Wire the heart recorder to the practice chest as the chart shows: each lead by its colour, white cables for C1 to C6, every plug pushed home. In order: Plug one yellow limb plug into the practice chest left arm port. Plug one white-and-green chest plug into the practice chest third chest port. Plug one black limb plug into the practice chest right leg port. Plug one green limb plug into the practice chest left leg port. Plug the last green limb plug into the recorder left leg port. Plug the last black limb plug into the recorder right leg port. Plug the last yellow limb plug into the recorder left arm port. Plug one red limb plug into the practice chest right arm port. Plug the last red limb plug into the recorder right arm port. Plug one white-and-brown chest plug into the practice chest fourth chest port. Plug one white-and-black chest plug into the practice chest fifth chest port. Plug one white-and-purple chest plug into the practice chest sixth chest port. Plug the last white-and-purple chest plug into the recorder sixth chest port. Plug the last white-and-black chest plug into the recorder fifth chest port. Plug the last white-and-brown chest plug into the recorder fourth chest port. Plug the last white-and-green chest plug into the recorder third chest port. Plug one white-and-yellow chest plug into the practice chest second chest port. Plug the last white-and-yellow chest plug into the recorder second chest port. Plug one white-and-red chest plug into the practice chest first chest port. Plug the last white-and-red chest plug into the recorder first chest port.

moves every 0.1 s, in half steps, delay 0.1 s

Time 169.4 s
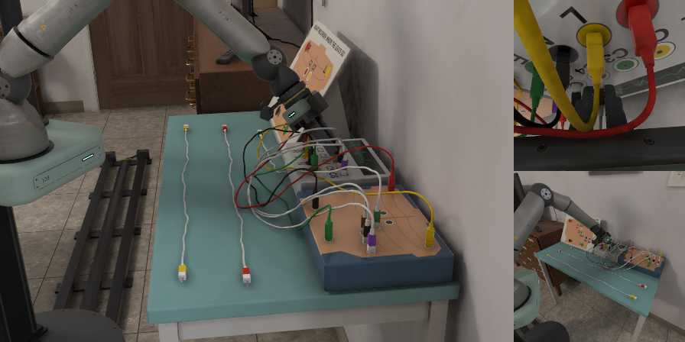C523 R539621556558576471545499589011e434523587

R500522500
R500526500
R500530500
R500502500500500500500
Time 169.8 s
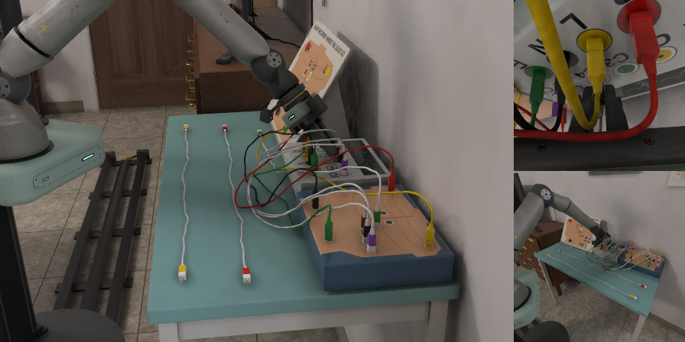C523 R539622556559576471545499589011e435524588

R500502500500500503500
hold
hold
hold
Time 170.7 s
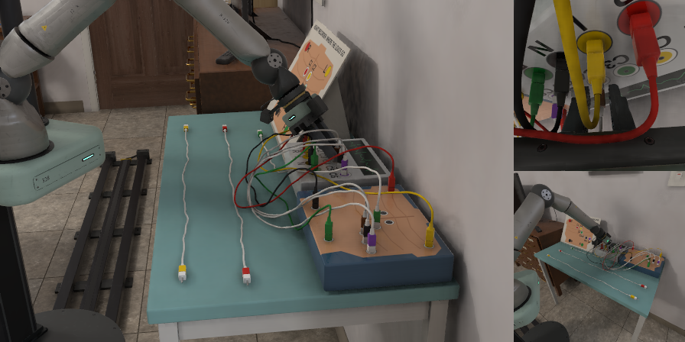C523 R539622556558576471545500589015e434523588

R485474507
R479450512503502502500
R474432516510506507500
R471418521518512513500
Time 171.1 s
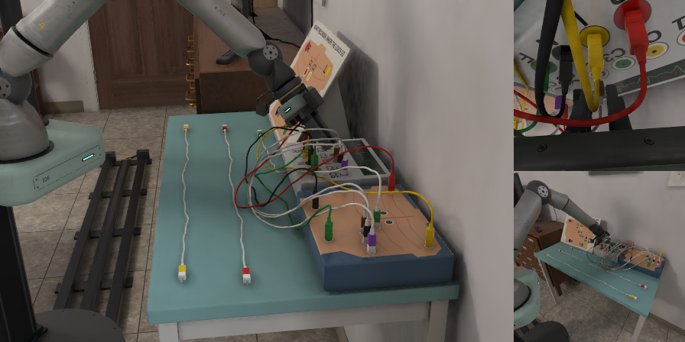C523 R536615558557578472546498589015e428516585

R469410530528518520504
R464426555539522528500
R455460585547526533500
R450490609553528535500
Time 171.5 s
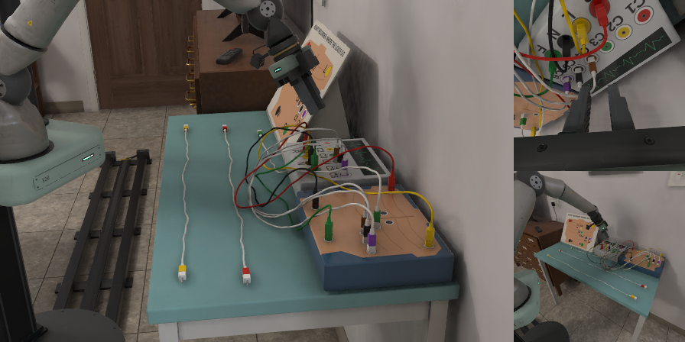C523 R528598568539591485560487579019e421509576

R448506615555530536500
R447514614554530538500
R448518615554530538500
R449518614555530536500
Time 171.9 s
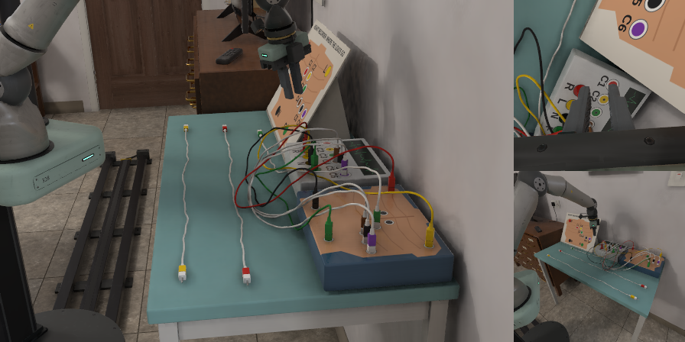C523 R516599593513597518580479556019e424511574

R449516614555530536500
R451522612552530537500
R453532609551530536500
R462554588544526528500
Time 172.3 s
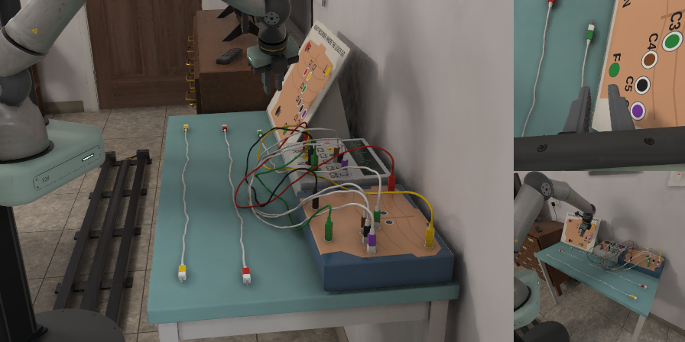C523 R504604620495582557596488525019e428515571

R473576562535520523500
R486590537526514518500
R495594521518510513500
R500582510514508508500
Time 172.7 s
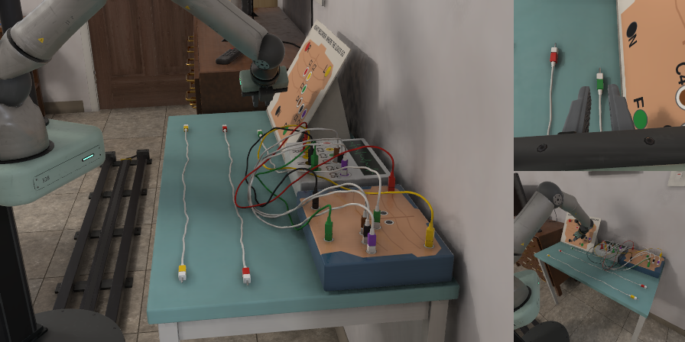C523 R500622630492568573599498512019e437526566

R498562506511506505500
R499536502
R499514502
hold
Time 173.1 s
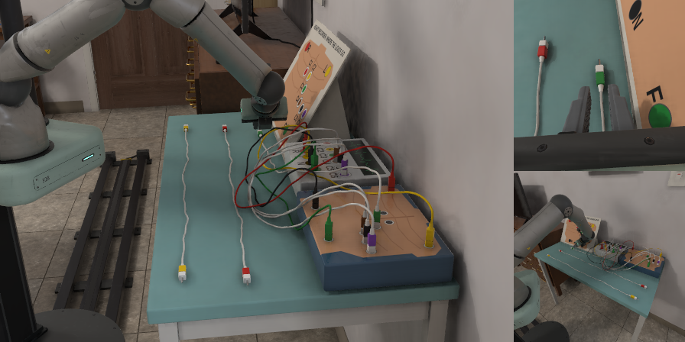C523 R500631631493564577600500510019e441533563

hold
R500504517
R497510535
R496516544499500502500
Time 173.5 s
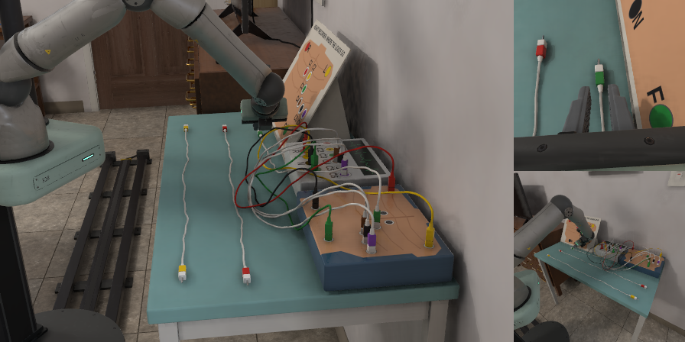C523 R500633634493564576600500510019e442534565

R497518539
R499522526
R499522512
R501520506
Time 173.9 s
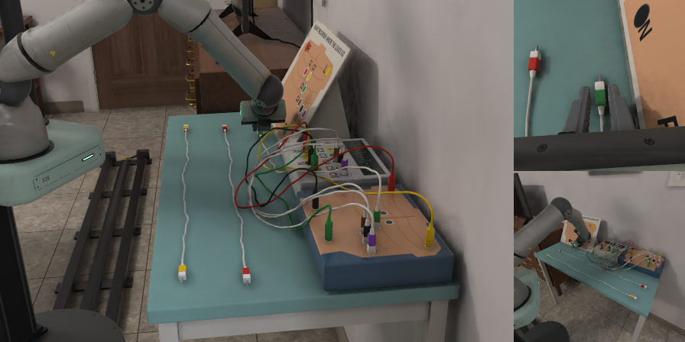C523 R499637640492564576600501510019e444537568

R499516504
hold
hold
hold
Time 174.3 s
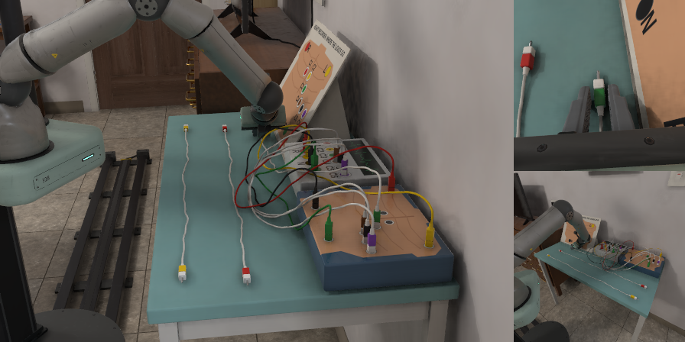C523 R499639641492564576600501510019e445539568

R500500500500500500481
hold
hold
hold
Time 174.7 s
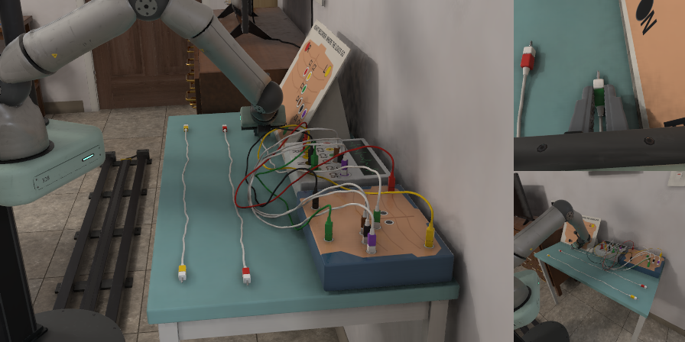C523 R499639641492564576600501510011e445539568

R500490500
R500474500
R500446500493496495500
R503414500482490487500
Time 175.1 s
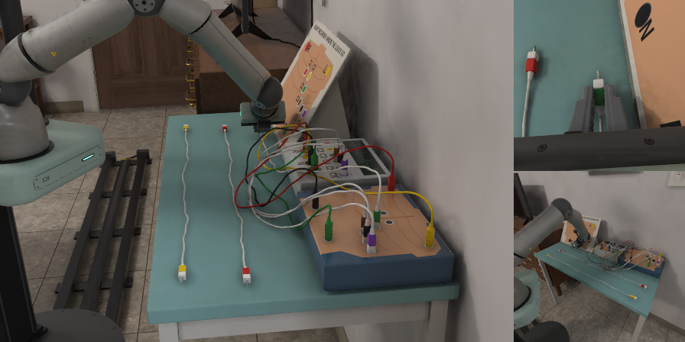C523 R499633641492566575599499511011e442534569

R507390497473484483500
R509384491466482479500
R520396468461478475500
R537416433456476472500
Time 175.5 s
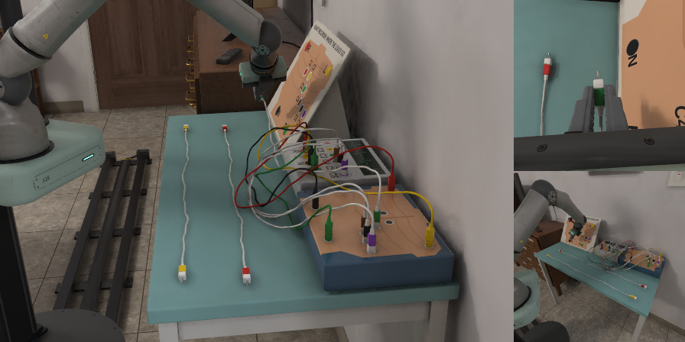C523 R501609638496583556596487526011e429516580

R551444406452474471500
R555466394454474472500
R558480389455476471500
R558486387455476471500
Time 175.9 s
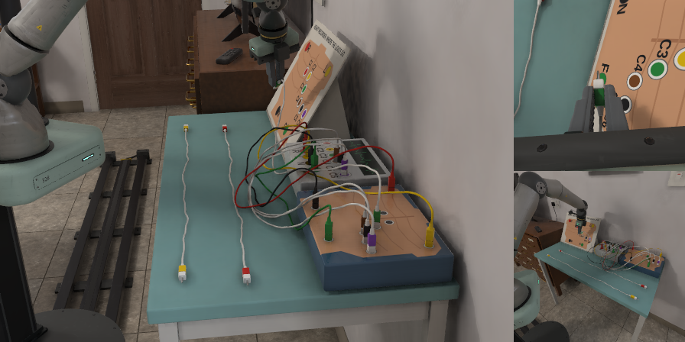C523 R513600616508596525585480549011e425513583

R554486389455476471500
R554486389453476469500
R554488389453474469500
R553490390455474471500
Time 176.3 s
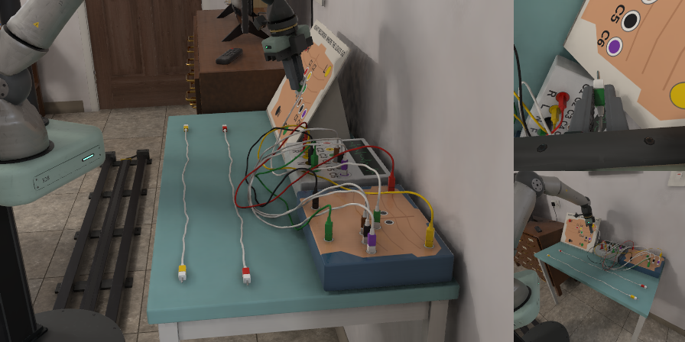C523 R525596591529596495569483571011e423511584

R552494392456476472500
R549498392456476472500
R542518410463480476500
R528552439473486483500
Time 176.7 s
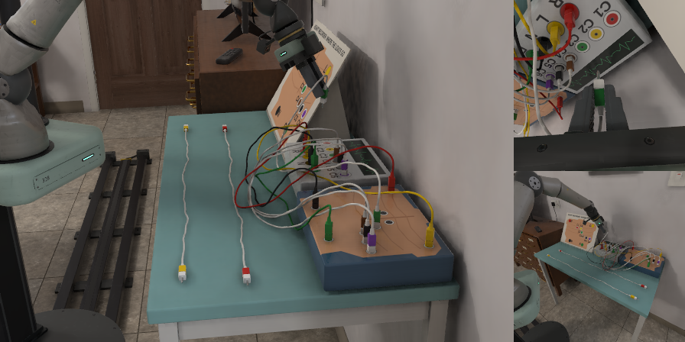C523 R537597568551581473552496585011e424512585

R517574468482492490500
R509580487490494493500
R502570497495496497500
R500556500497498498500
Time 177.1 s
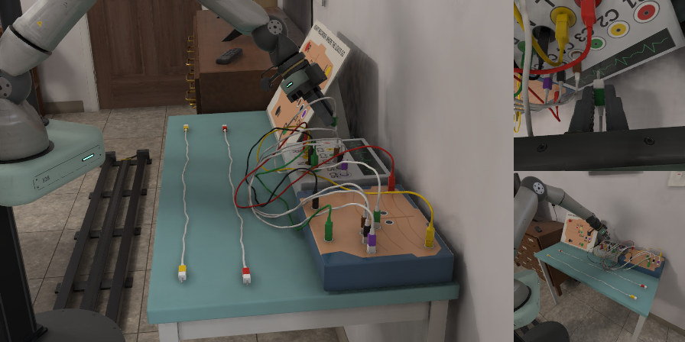C523 R539613565556577470548499588011e429518591

R500536500
hold
hold
hold
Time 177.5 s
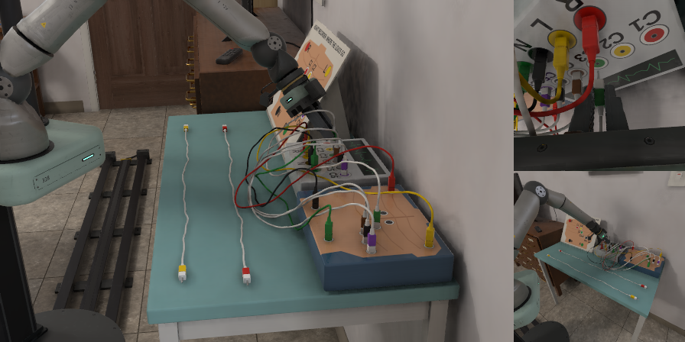C523 R538616565556577469548500588011e431520593

hold
R501502498
R501506498
R501510498
R500510500
R500510500
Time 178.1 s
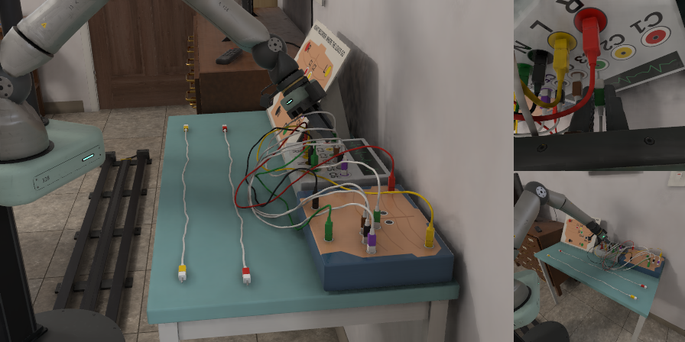C523 R539618565556577469548500588011e432521593

R500512500
R500512500
R500512500
R500514500
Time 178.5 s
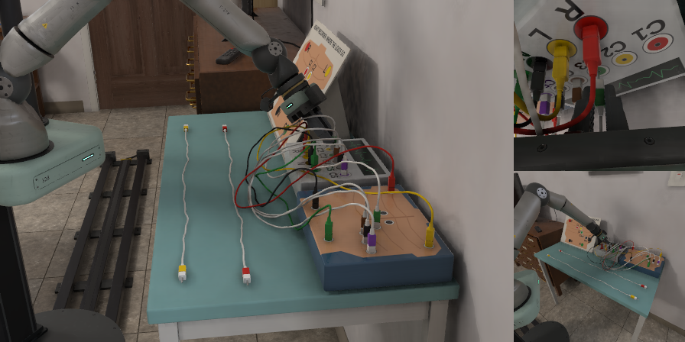C523 R539620565557577469548500588011e432522594

R501514498
R501518498
R501516498
R501520498
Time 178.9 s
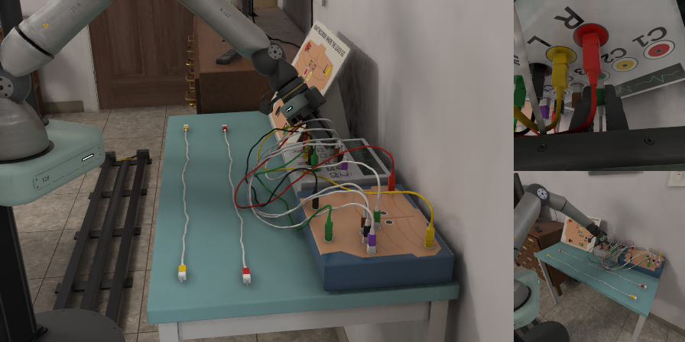C523 R539621565557576469548499588011e433523595

R501524498
R501528498
R501524498
R501502498
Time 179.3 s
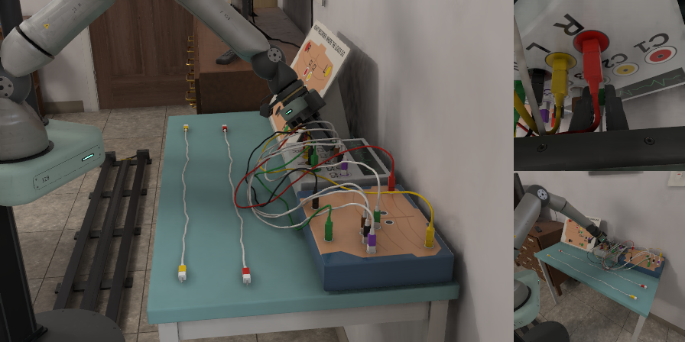C523 R539622565558576469548499588011e433524596

hold
hold
hold
hold
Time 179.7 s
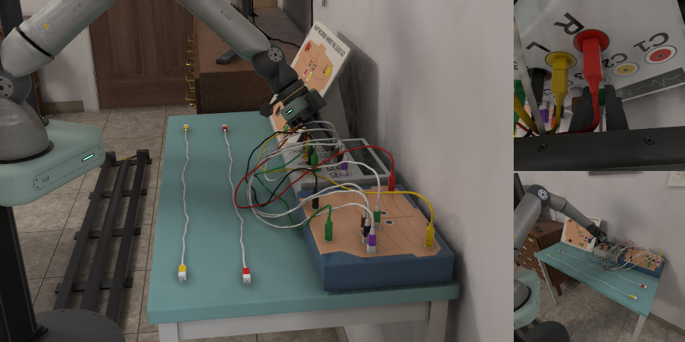C523 R539622565557577470548499588011e433524595

hold
R501502498500500500510
R501502498500500500504
R500500500
hold
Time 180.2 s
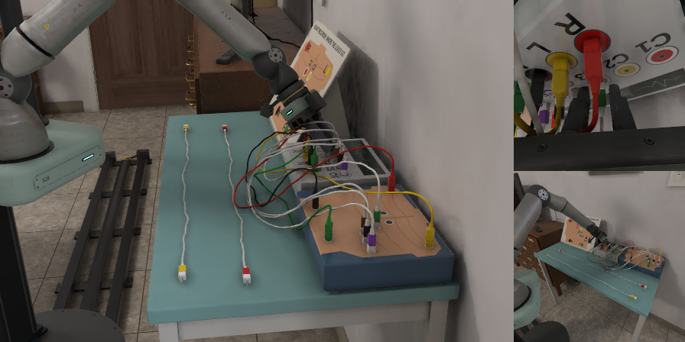C523 R539623565556577470548499588015e433524595

R496492502
R488478506
R480458511498498503500
R475436512493492510500
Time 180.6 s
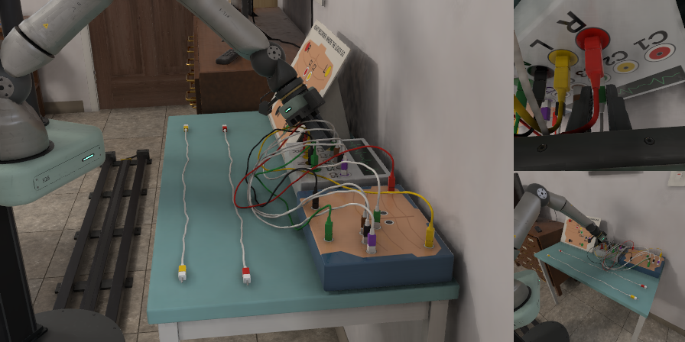C523 R536617566556577469547501588015e430520595

R469418503487480518500
R463406491482468529500
R453416469476460537504
R438450439474456540500
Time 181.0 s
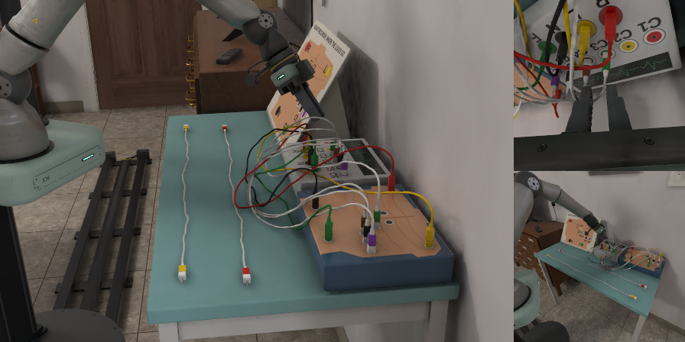C523 R529601565549582470530517594015e420508583

R425484413473454542500
R421502400474454543500
R419510399476456542500
R419512399473456542500
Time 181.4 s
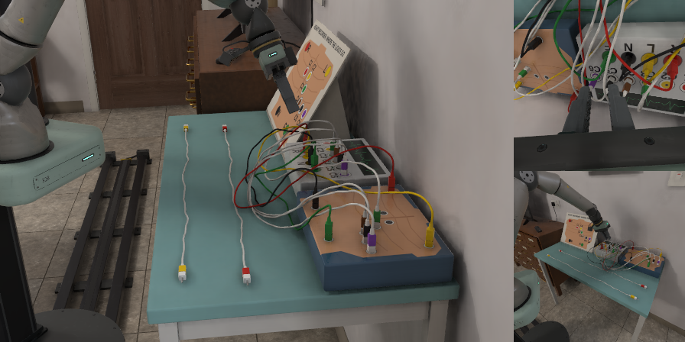C523 R513597546533588467487539591019e413503571

R419512399472454544500
R419512399472452544500
R419510399473452542500
R420510402473454542500
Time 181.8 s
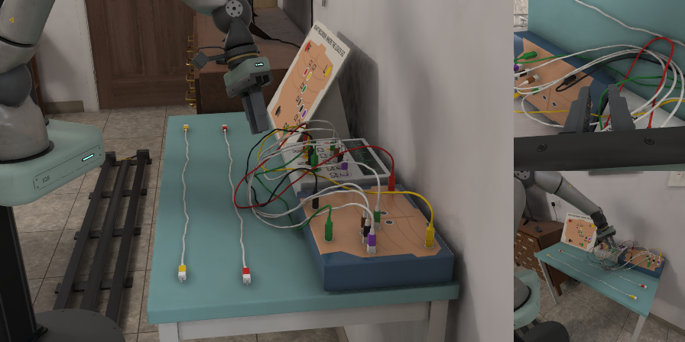C523 R495600523518588457444545569019e408501564

R421510400472454544500
R419510399473456542500
R421514400474458540500
R424520403475458539500
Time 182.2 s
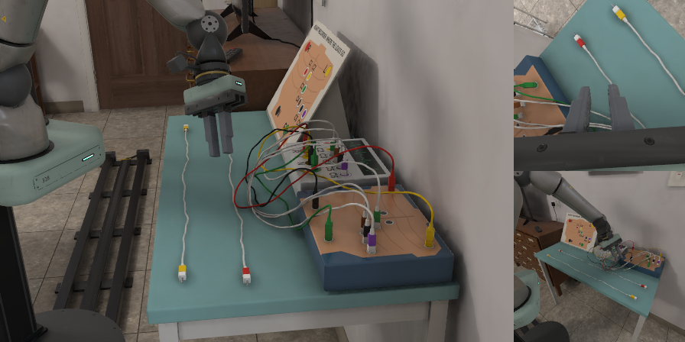C523 R477602501508582443412533535019e405500560

R435536415476460534500
R453564435478466531500
R474586460483472525500
R492594477487478518500
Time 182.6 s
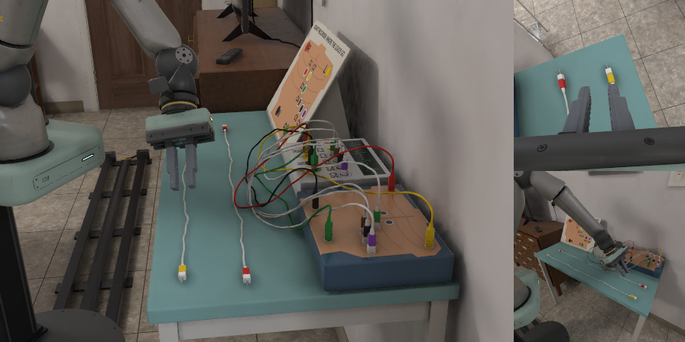C523 R465616483506572431400509501019e412505556

R498586489490484515500
R503570495492488511500
R501546498495494507500
R500520500499498502500
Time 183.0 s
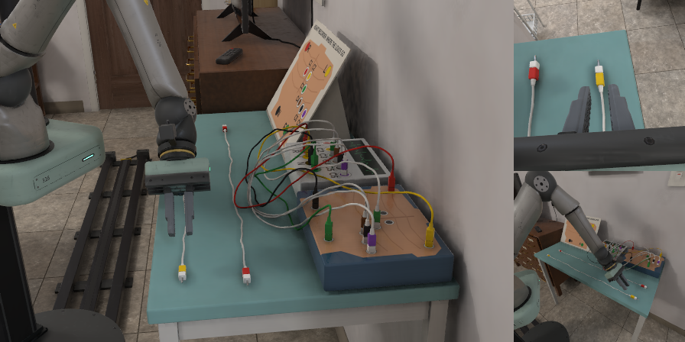C523 R464630481507569427400500491019e423514555

hold
hold
R501504481
R502510462
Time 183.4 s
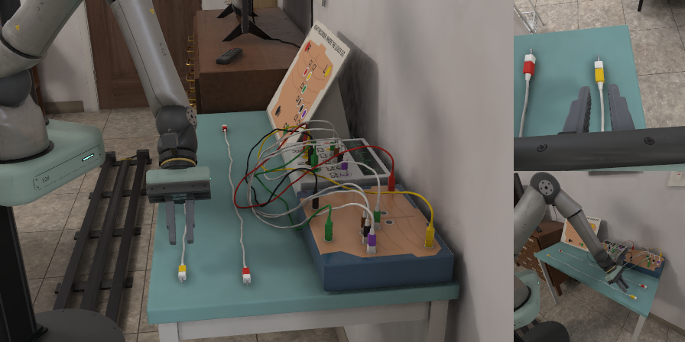C523 R464632481507568427400500491019e424515554

R504514456500498500500
R503518461
R502522472
R502522487
